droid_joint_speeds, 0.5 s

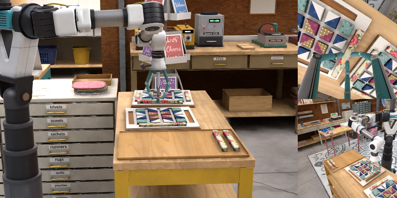R joints 98 47 -116 98 91 -69 10, 602 -276 61, 0 0 -100, 76 65 0, 28, tips 0 -22 199, 17 10 199, -17 10 199. Torso joints 396. Base. Camera -1028 -1544 605, 75 61 -25, 63 -78 -1

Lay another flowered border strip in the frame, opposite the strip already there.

[-0.06, -0.03, 0.00, -0.05, -0.02, 0.03, -0.02, 0.93, 0.000, 0.000, 0.000, 0.000, 0.000, 0.000, 0.000, 0.000, 0.000, 0.000, 0.000, 0.000, 0.000]
